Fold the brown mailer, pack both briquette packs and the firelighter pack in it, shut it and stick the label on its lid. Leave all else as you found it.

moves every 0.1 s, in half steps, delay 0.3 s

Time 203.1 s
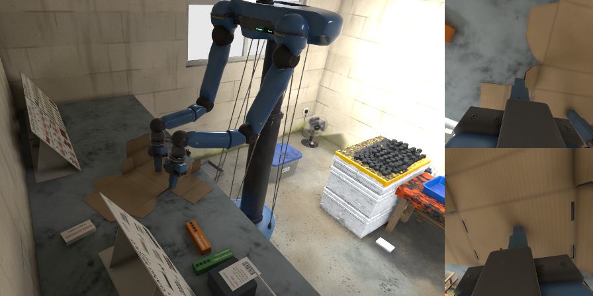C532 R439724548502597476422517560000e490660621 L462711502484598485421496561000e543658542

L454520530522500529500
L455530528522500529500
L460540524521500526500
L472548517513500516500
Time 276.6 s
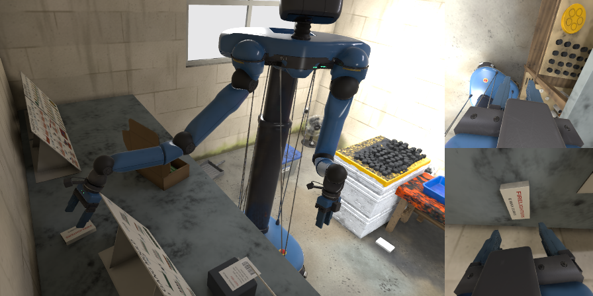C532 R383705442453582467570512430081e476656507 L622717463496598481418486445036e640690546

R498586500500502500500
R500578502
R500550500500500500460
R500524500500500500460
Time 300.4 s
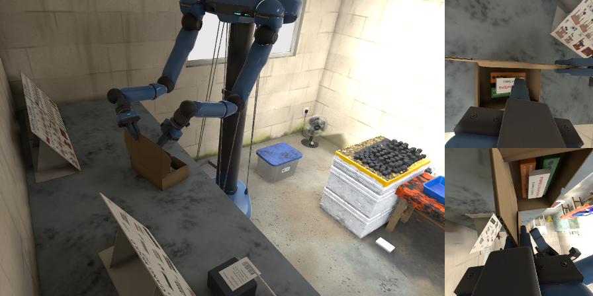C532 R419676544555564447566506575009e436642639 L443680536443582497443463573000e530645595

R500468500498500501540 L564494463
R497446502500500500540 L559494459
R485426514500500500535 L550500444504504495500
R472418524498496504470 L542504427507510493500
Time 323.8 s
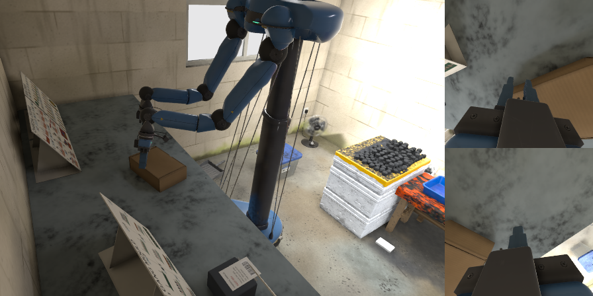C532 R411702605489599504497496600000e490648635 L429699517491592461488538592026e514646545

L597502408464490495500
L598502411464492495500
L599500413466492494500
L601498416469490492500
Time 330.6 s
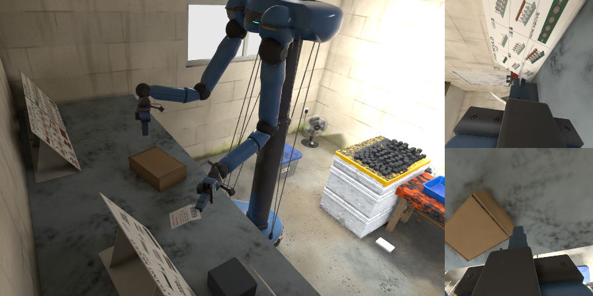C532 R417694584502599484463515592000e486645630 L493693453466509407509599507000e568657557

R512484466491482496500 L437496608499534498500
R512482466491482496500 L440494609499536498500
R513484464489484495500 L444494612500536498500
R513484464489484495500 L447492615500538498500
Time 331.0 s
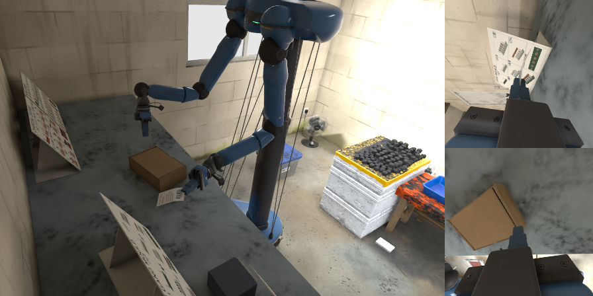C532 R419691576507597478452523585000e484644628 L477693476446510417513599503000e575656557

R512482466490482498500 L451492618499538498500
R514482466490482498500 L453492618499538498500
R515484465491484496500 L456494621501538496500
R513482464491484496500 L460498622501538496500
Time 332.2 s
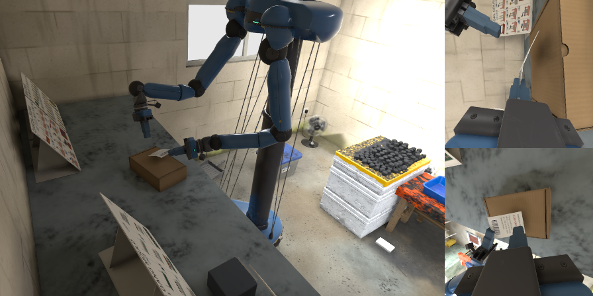C532 R426681557523591466430540559000e479638620 L453691540406515470518598492000e582654544

R502498500
R504496499 L498500500
hold
hold
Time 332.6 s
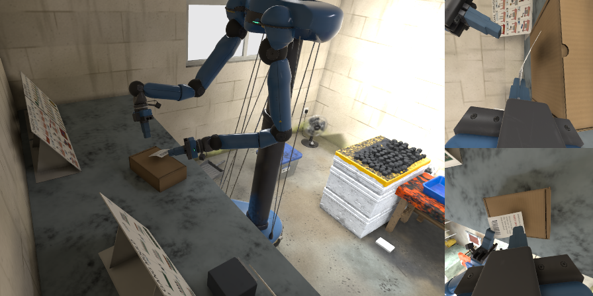C532 R426681557523591465430540559000e479638620 L453691540406515470518598492000e582654544

hold
R511526490 L504526499499500498500
R521554482 L505550495495500495500
R524564479 L503550495493500494500
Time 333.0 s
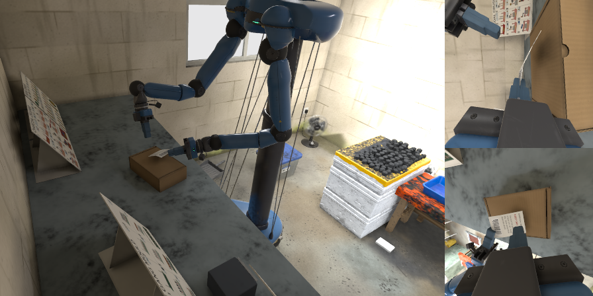C532 R427681556523591465430540559000e479638620 L453691540406515470518598492000e582654544

R521560480 L502540499493500494500
R514566487 L502524500
R505570497
R500552502 L500500500500500498500
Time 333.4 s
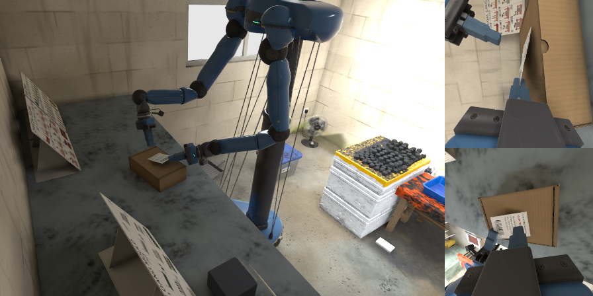C532 R431692553524591466430541559000e482639619 L454700539406517469522597488000e580655544

R500530502 L500500500500500498513
R500512500 L500496500
R500504500 L500494500
hold
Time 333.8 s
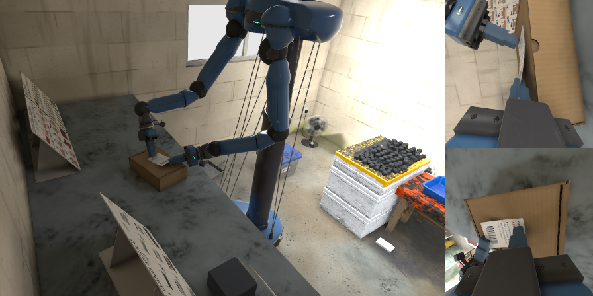C532 R432705552524591466430541559000e482639618 L454703539407518469523596487000e579655544

L506498501
L529496509
R502498500 L555494518
R510480494 L574490524
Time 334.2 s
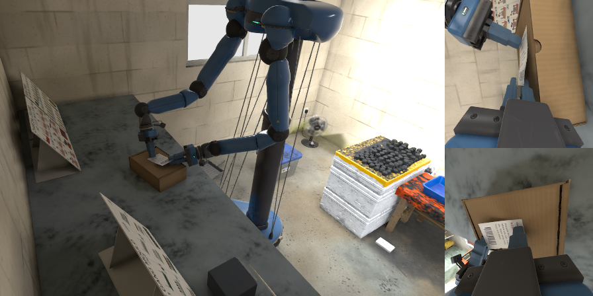C532 R432706552523591465430541559000e482639618 L454702539407518469523596487013e579655544

R516468485 L582484526
R518492484 L586474527
R516524485 L583464522
R509526490 L578464486
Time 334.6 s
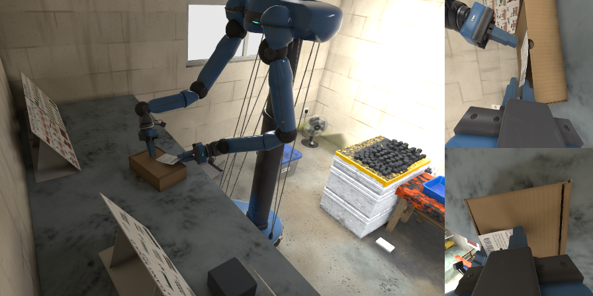C532 R433703551523591465430540559000e483639619 L467700544407519469524596487013e587653539

R501508494 L570468451
R505488495 L559474444500500502500
R510478494 L548480454
R512474493 L544484461
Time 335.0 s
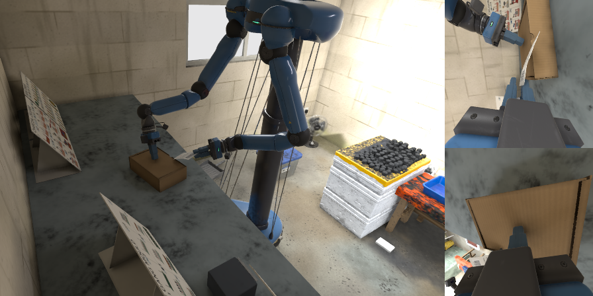C532 R436706548524591466430540559000e484640617 L485693543407519469524596487013e595646522

R513490491 L534490471
R514518487 L515496487
R511530488
R504516493
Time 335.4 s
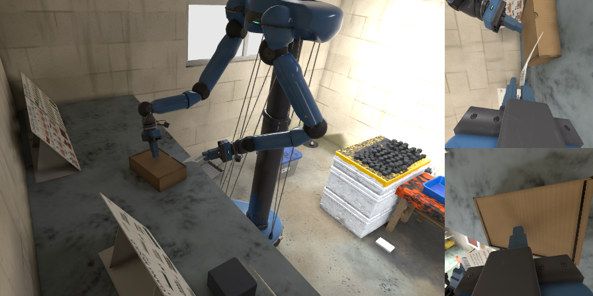C532 R438702546523591465430540559000e485640617 L496689533407518469523596487013e612637525

R504494493
R511470490
R517478488
R518512484
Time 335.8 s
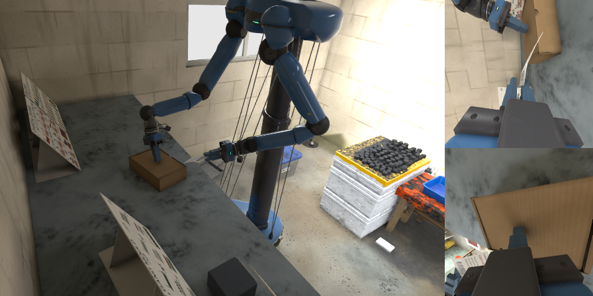C532 R440706544523591465430540559000e486640616 L496689532407518469523596487013e616635530

R514526487
R506516493
R503494495
R511470490
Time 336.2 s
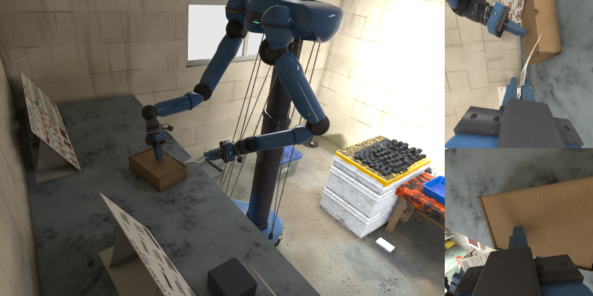C532 R443705541523591466430540559000e488641615 L497689533407518469523596487013e616635530

R516478485
R520512484
R515526487
R506516493
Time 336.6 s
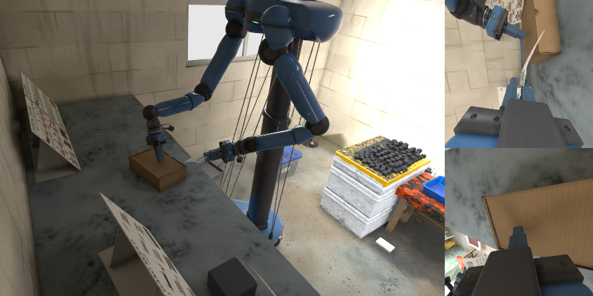C532 R445702539523591465430540559000e489641615 L496689532407518469523596487013e616635530

R500494498
R500470500
R500468502
R500484502
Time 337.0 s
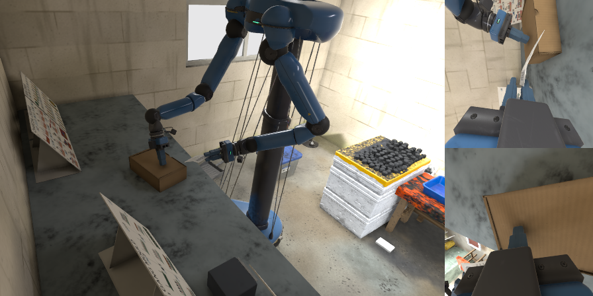C532 R448706537523591466430540559000e489641613 L496689532407518469523596487013e616635530

R502496500
hold
R500500500
R494494525505504503540 L500500500500500500540
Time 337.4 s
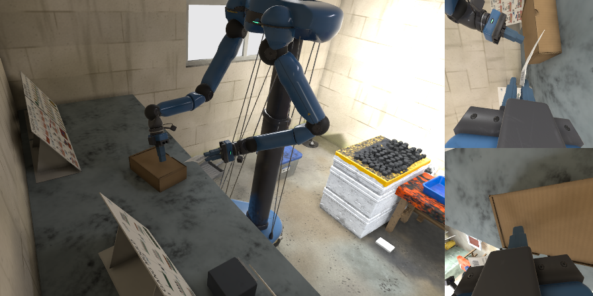C532 R448701537523591465430540559000e490641614 L496689533407518469523596487013e616635530

R487480569513508507540 L500500500500500500540
R485478601518512509540 L501498502500500500540
R484488616520512509540 L501498502500500500540
R483500619520512509540 L500500500500500500540
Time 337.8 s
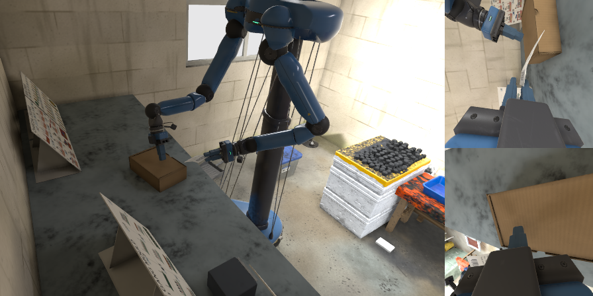C532 R447700541521592468431537562000e491642615 L496689532407518469523596487013e616635530

R485504620520512509527 L500500500500500500532
R487502620522514510500
R488500618522514510500
R487500620520514509500
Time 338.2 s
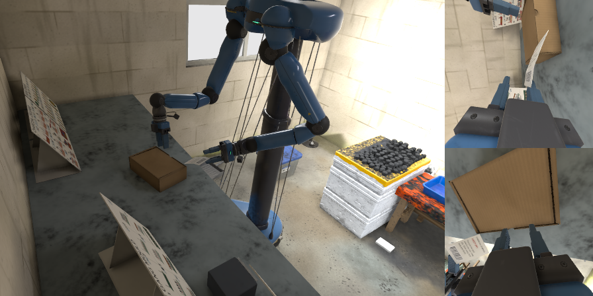C532 R443698567512597480435523573050e497649627 L496689533407518469523596487046e616635530

R489500621520516511500
R494498593517512508500
R497500545
hold
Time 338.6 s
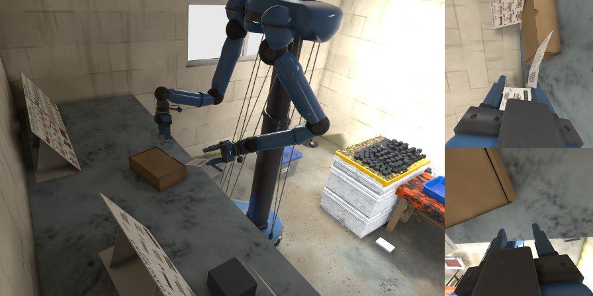C532 R440698593503600494443506582056e504654637 L496689532407518470523596487056e616635530

R498500500502500500500
hold
hold
hold
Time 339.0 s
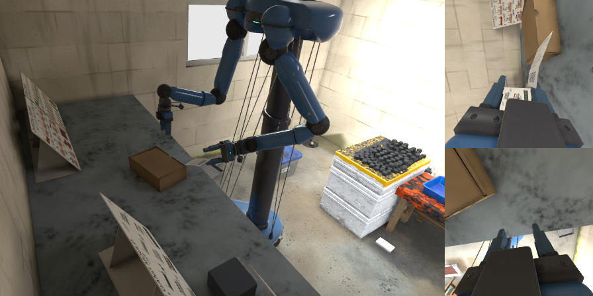C532 R440698602500600499446501584056e508655641 L497689533407518469523596487056e616635530

R499496471495496497460 L487486503500500500460
R496492441489492495460 L468476505500500500460
R492490430487490495460 L442484509501500502460
R492492430485490492460 L421498512503500503460
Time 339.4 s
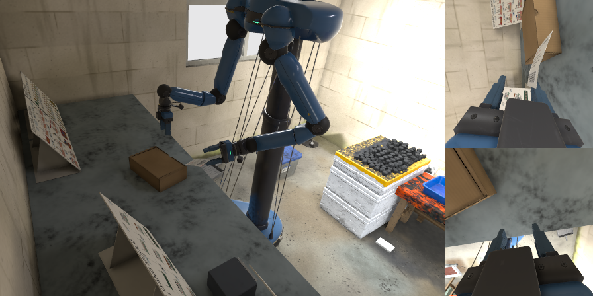C532 R440698601500600499446501584056e508655641 L496689533407518470523596487056e616635530

R494492431485490492464 L412504514503500503463
R494490433485490492500 L412504514
R496488433485490494500 L414504514501500502500
R496488431485490494500 L414504514503500503500
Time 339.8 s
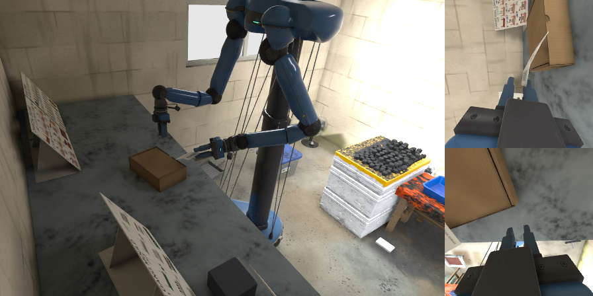C532 R439696586506599489440512579016e502653635 L482686535406517469521597489016e610641537

R498488432487490493500 L414504514503500503500
R498488432485492492500 L421508514503500503500
R498494434483492492500 L451526509502502500500
R497498435483490494500 L485544503499502498500
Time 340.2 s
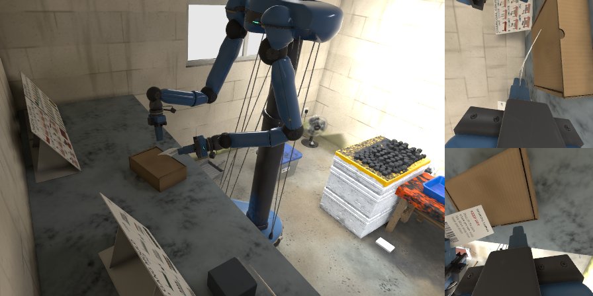C532 R437693571512597480435523572000e496649629 L463687538406515470519598491000e594650542

R499500436483490494500 L502550500497500495500
R501506438485492492500 L504546501497500495500
R501528461491494496500 L502540499495500495500
R503550486 L500534498495500495500
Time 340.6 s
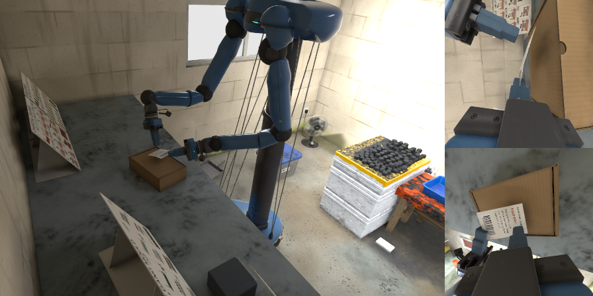C532 R437692556519593470431535564000e490645623 L454694539406515470519598490000e582654544

R502554500 L500520500
R500544502 L500506502499500498500
R500530502
R501520502
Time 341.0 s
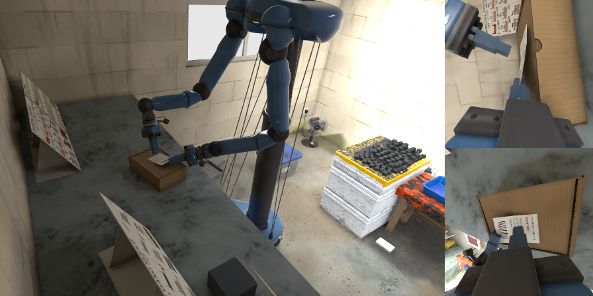C532 R437700549523591465430540559000e486641619 L454702539406518470522597487000e579655544

hold
R500504500
hold
hold
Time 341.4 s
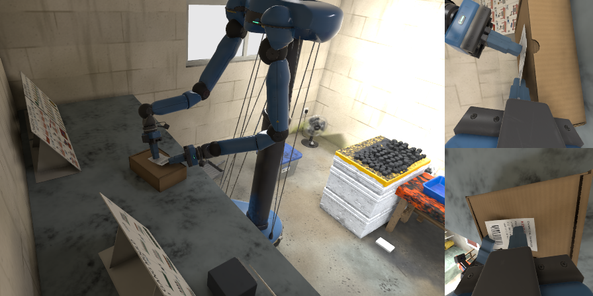C532 R437706549523591465430540559000e486641619 L454702539407518469523596487000e579655544

L502496500500500500513
L502494500
L502496499
hold
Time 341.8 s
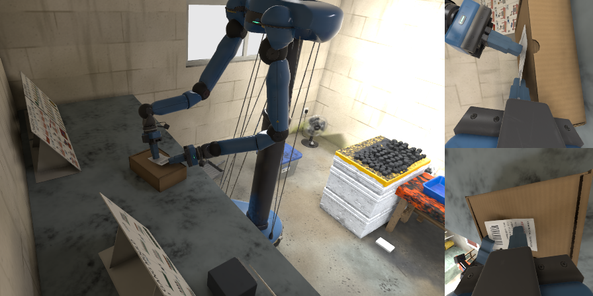C532 R437706549523591465430540559000e485641619 L454702539407518469523596487000e579655544

hold
L504498501
L521498507
L546496515
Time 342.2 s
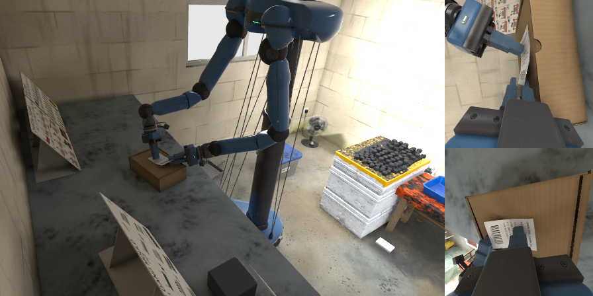C532 R437706549523591465430540559000e485641619 L454702539407518469523596487013e579655544

L567490522
R500498500 L576484525
R497482503 L569482523
R492470508 L553482519
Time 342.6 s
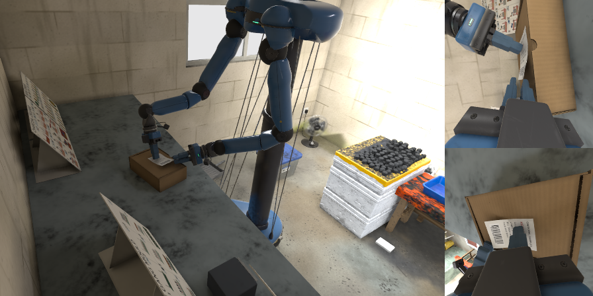C532 R437706549523591465430540559000e485641618 L461701542407518469523596487013e583654542

R487494511 L545480517
R487526511 L549480510
R492524506 L559476479
L566470448
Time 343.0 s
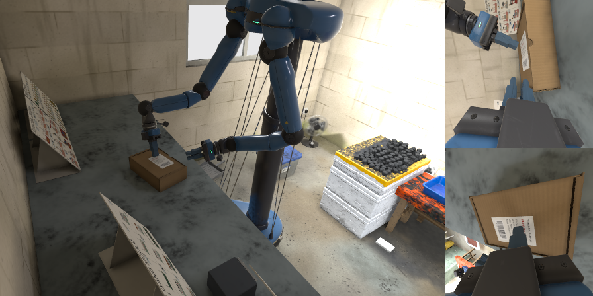C532 R436702550523591465430540559000e486641619 L475697546407518469523596487013e592650531

R508492494 L559474444
R514480487 L548482454
R516474485 L541484460
R518488484 L532490471
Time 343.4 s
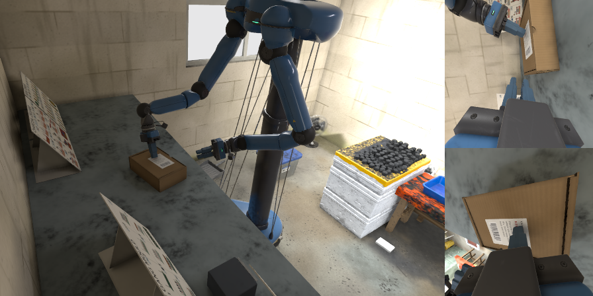C532 R435706551523591465430541559000e484640619 L489691540407519469523596487013e600643520

R524518479
R521530482
R509518490
R506494493
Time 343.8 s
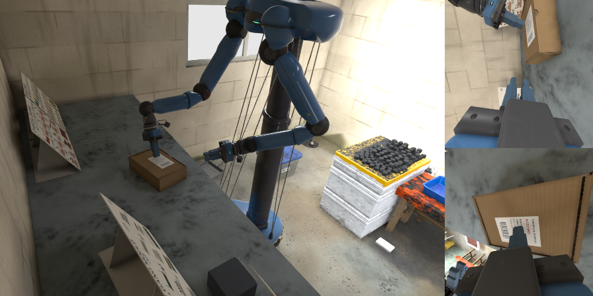C532 R439703547523591465430540559000e486642619 L497689532407518469523596487013e615635529

R511472488 L500500498
R516478483
R518512484
R515528489
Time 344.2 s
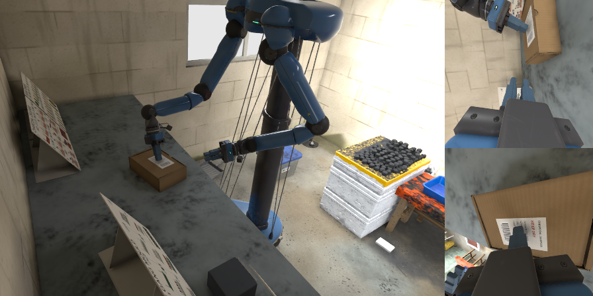C532 R441705545523591465430540559000e488642618 L496689533407518469523596487013e616635530

R505516495
R503492495
R511472490
R516480485
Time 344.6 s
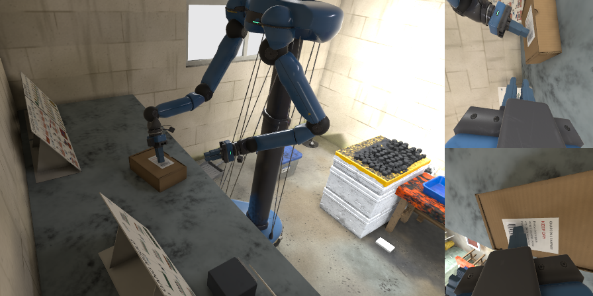C532 R445706542523591465430540559000e489642616 L497689532407518469523596487013e616635530

R518512484
R514526487
R506514493
R503492495
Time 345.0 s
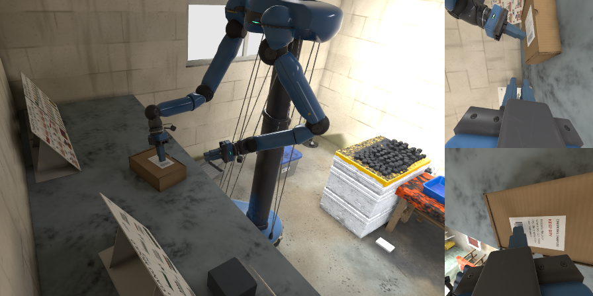C532 R447704540523591465430540559000e490642616 L496689532407518469523596487013e616635530

R511474490
R515480487
R518512486
R514526487
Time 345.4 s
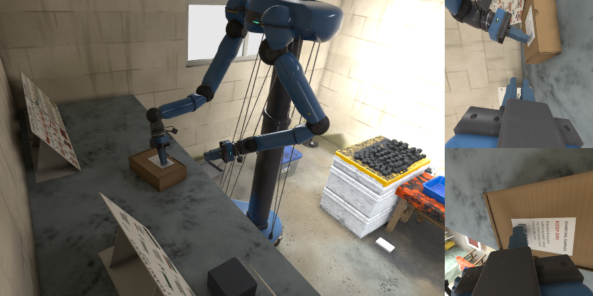C532 R449705538523591465430540559000e491642615 L496689533407518469523596487013e616635530

R506514493
R500492500
R500474500
R500468500
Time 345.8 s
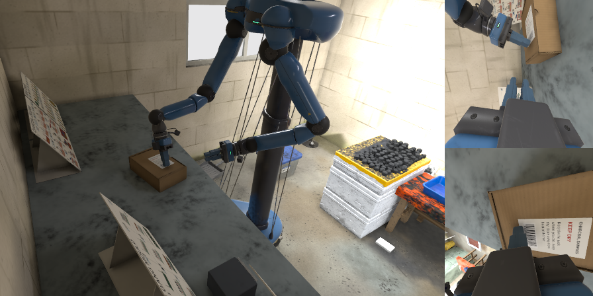C532 R452706535523591465430540559000e492642614 L497689532407518469523596487013e616635530

hold
R502496500
hold
hold
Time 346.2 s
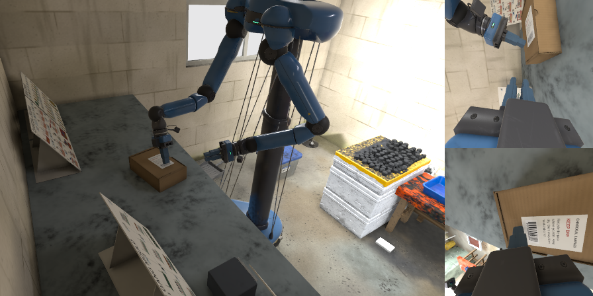C532 R452702535523591465430540559000e493642614 L496689532407518469523596487013e616635530

R487486546509506504540 L500500500500500500540
R477474595518512509540 L500500500500500500540
R475482619520514509540 L501500502500500500540
R476494624520514509540 L501498502500500500540
R476502624522516510540 L500500502500500500534
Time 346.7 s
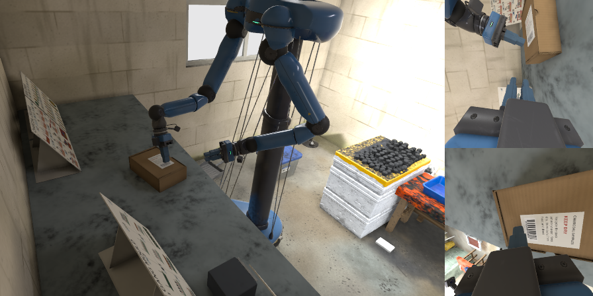C532 R451700539521592467431538562000e494644616 L496689532407518469523596487013e616635530

R478502624522516510540 L500500500
R478502624521516507529
R480502625521516507500
R481500627522516510500
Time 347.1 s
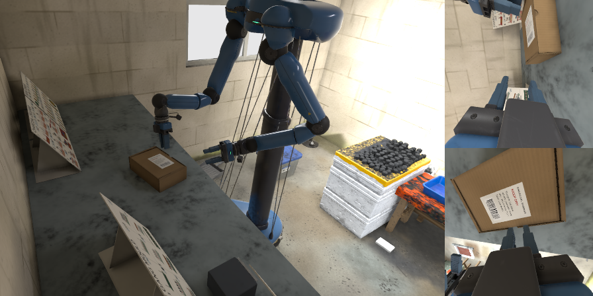C532 R446698565511597480436522574027e500650628 L497689533407518469523596487052e616635530

R483498619520516509500
R490498574513510505500
R498500526
hold
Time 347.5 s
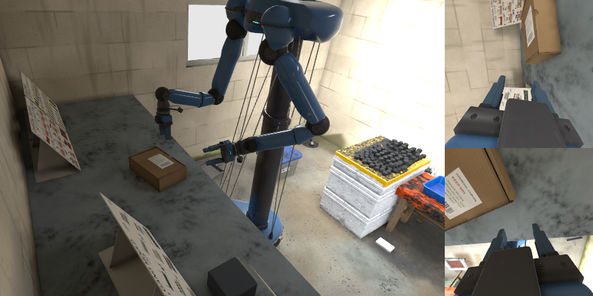C532 R441698592503600494445506583056e506654638 L496689532407518469523596487057e616635530

R499500498502500500500 L499500498
R500500498
hold
hold
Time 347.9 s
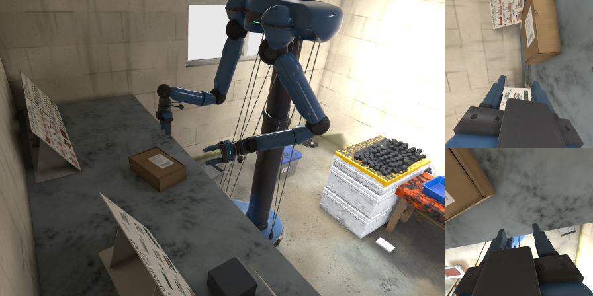C532 R440698602500600500449501586056e508655641 L497689533407518469523596487057e616635530

hold
hold
hold
hold
